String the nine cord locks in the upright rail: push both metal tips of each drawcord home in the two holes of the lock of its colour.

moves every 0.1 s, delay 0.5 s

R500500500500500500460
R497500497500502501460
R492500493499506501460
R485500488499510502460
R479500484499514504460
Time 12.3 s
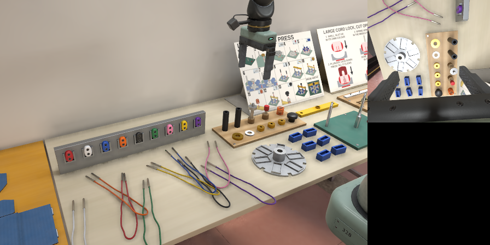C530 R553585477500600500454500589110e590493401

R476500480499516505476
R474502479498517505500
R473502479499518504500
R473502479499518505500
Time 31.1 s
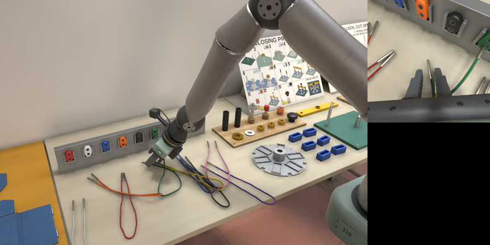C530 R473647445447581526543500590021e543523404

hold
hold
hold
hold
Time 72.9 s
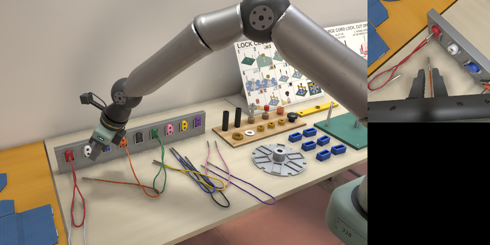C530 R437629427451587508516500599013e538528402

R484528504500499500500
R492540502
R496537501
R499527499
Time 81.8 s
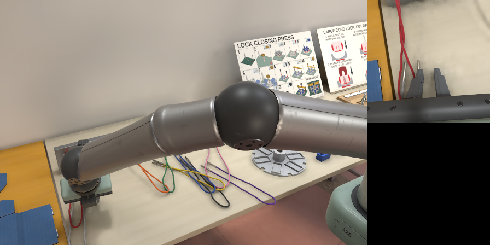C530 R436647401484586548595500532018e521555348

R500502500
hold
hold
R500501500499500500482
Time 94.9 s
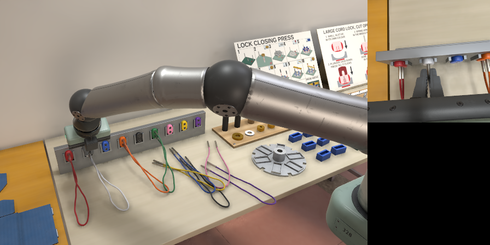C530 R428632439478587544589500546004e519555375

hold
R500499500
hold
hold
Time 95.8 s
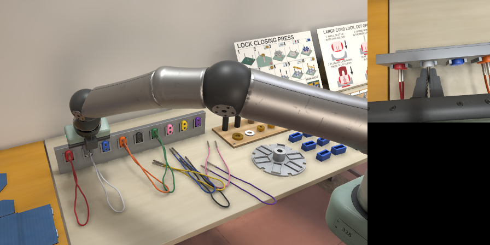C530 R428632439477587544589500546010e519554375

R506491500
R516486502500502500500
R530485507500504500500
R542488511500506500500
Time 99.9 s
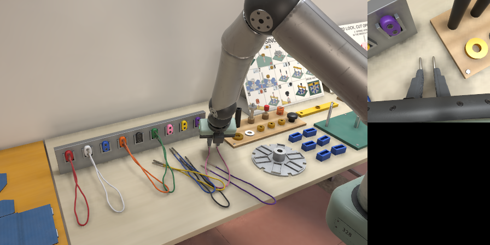C530 R526647472497587550600500506018e539521392

hold
hold
R500501500500500500482
hold
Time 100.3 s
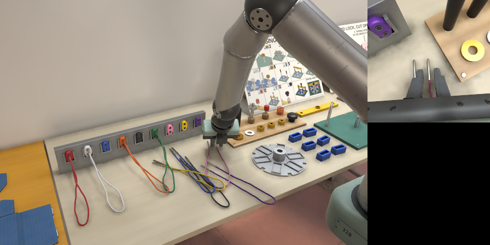C530 R527649472497587550600500506018e539522394

hold
hold
R500500496
R500498490
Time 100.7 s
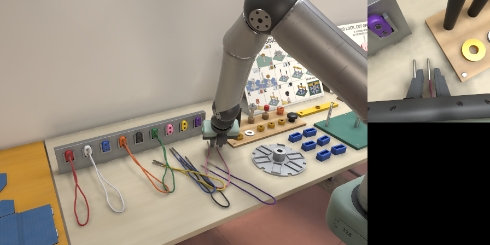C530 R527649472497587550600500506005e539522394

R501490483500498500500
R501478478500496500500
R492470480500493500500
R477470486500489500500
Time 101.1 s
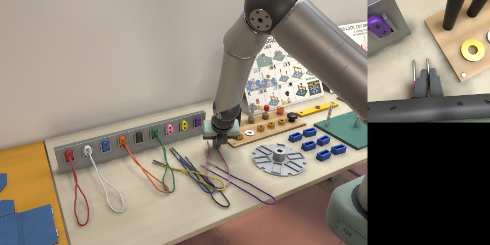C530 R527649472497587550600500506004e539522393

R464478490500486500500
R455488489500485500500
R450497490500485500500
R449501492500485500500
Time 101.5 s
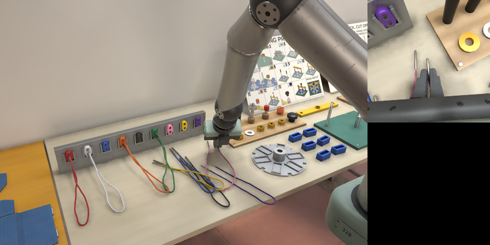C530 R527642464495587550599500511004e543514385

R457503500500488500500
R471505512500492500500
R483504518500496501500
R491502516
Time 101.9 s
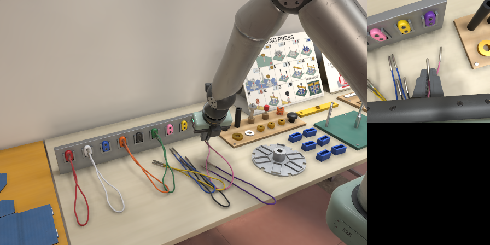C530 R510634459484587548595500531004e545512382

R495500510
R497500506500500500500
hold
hold
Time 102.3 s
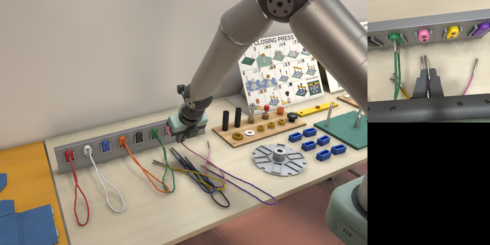C530 R494636462477587545589500546004e542516388

R500500500
hold
hold
hold
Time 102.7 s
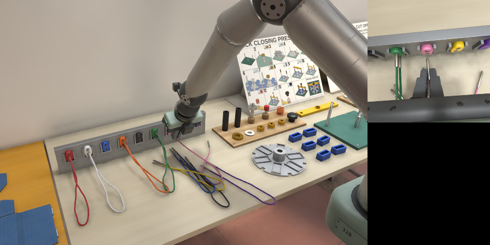C530 R492636465477587544589500546004e542518391

hold
hold
hold
R498500505
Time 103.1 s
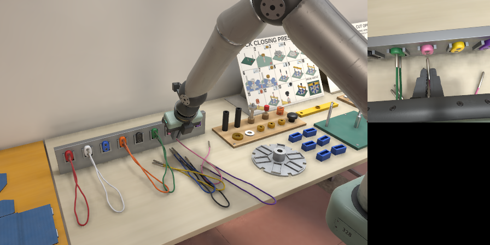C530 R492636465477587544589500546004e542518391

R495500509
R495500510
R496500508
R495499508
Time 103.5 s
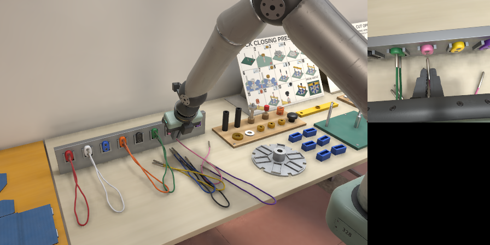C530 R492636465477587544589500546004e542518391

R495499509
R495499508
R495499509
R495499508
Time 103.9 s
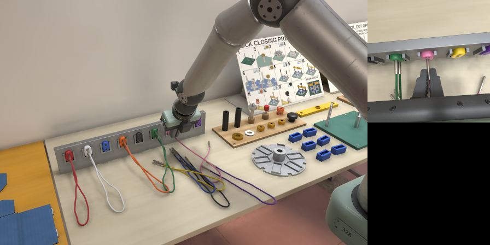C530 R490636468478587544589500546004e541519393

hold
hold
R499499502
R500499500
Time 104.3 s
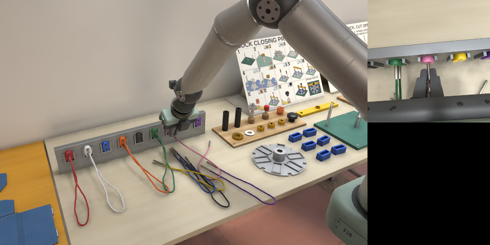C530 R489636470478587543589500546004e541520395

hold
hold
R500499500500500500510
R500499500500500500508
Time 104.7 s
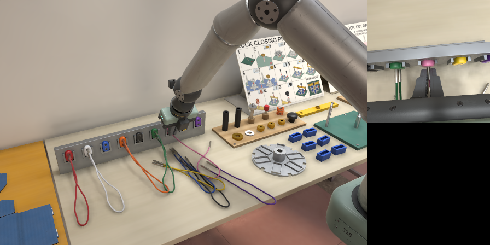C530 R489636471478587544589500546004e541520395

hold
hold
R500500499
R501493499500501500500
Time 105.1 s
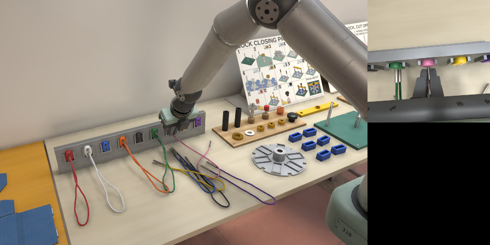C530 R489636471477587544589500546014e541520395

R503485499500503500500
R510478498500510500500
R519474497500517500500
R530480495500522500500
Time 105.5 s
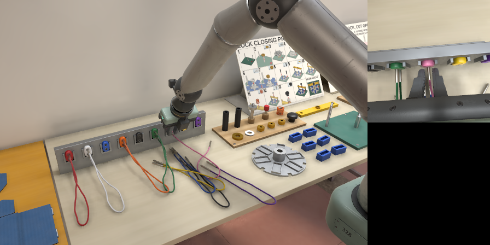C530 R489635471477587544589500546012e541520395

R540489495500524500500
R544499495501525499500
R543506495501524499500
R536511496500520500500
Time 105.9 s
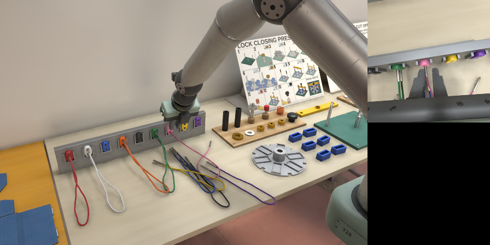C530 R494627470484587547595500533012e542516387

R528511497500516500500
R517509498500509499500
R509506498
R505503500
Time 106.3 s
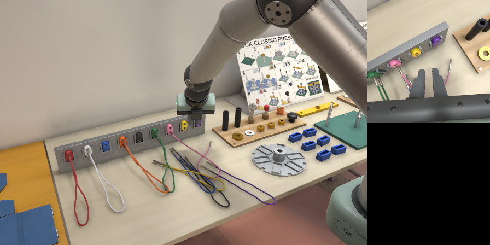C530 R512625467502587550600500497012e540516375

hold
hold
R494501507500501500506
R488503513
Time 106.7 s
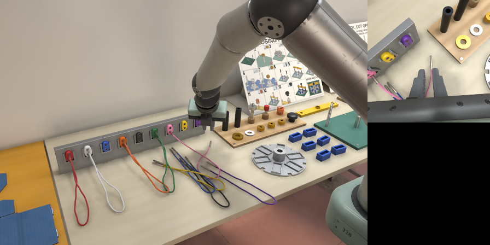C530 R520629466509587549598500482012e537519373

R485511517500502500500
R486520517
R491530510500501500500
R498533503
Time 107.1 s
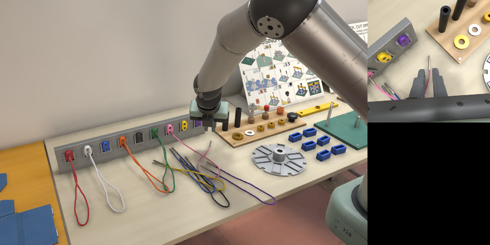C530 R520629468509587549598500481018e537520374

R500527500
R501518500
R507509498
R514503497
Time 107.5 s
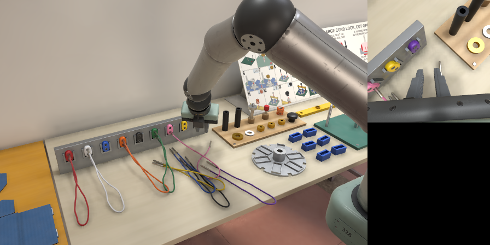C530 R514638474511587549598499479018e531529380

R516500497
R515501497
R509503498
R504506499
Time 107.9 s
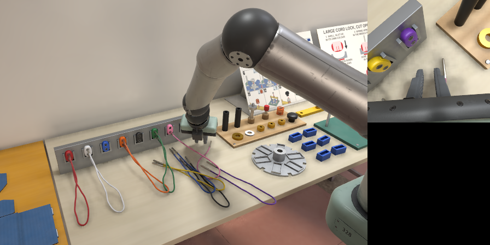C530 R515647474511587549598500479018e528534382

R500506499
R500504500
hold
hold
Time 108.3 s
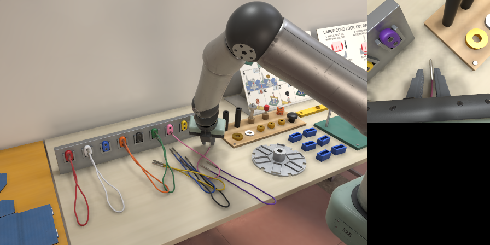C530 R521647472511587549598500479018e530531383

R500501500500500500482
hold
hold
hold
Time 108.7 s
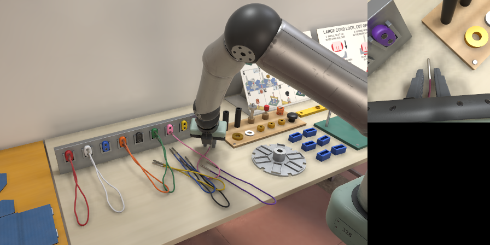C530 R522649472511587549598500479018e529532383

R496500501
R490497502
R485488503500498500500
R483475504500493500500
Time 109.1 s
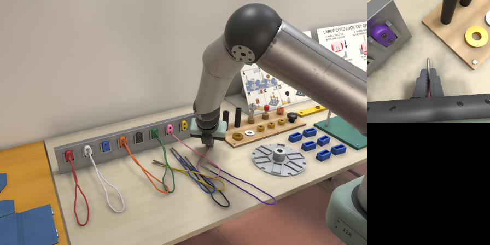C530 R522649472511586549598500479004e529532383

R484465502500487501500
R489459499500481500500
R486462492500477500500
R477471484500476500500
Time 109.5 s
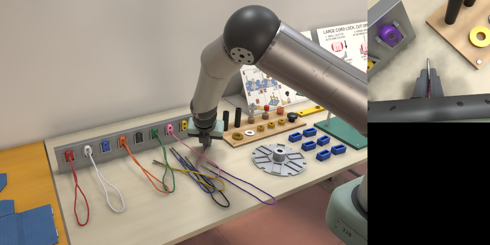C530 R518647473510587549598500480004e529532382

R468484479500476500500
R463496475500476500500
R467506480500480500500
R476514491500487500500
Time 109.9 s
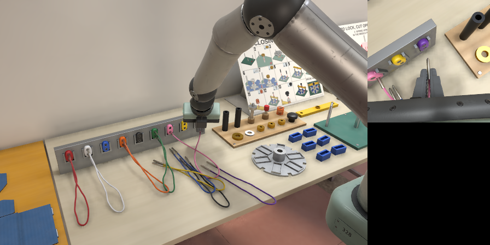C530 R511630472496587550600500507004e540517383

R485515501499493500500
R492510507
R496505508
R497502505
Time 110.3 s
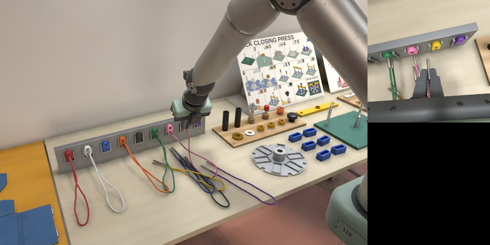C530 R496628462479586546591499543004e546512384

R499501502
R500500501
hold
hold
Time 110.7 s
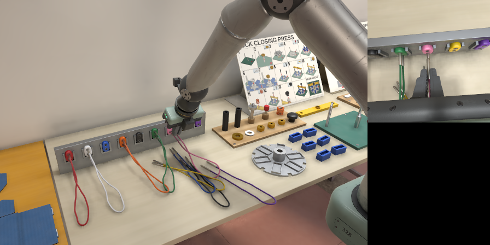C530 R492632465477587544589500546004e544515390

hold
hold
hold
hold
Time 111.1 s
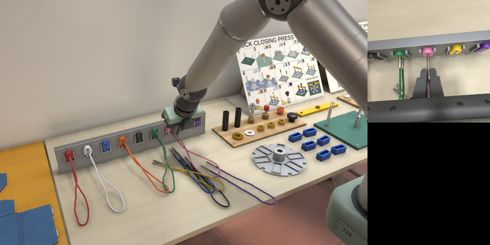C530 R492632465477587544589500546004e544515390

hold
R498500504
R496500508
R496500509
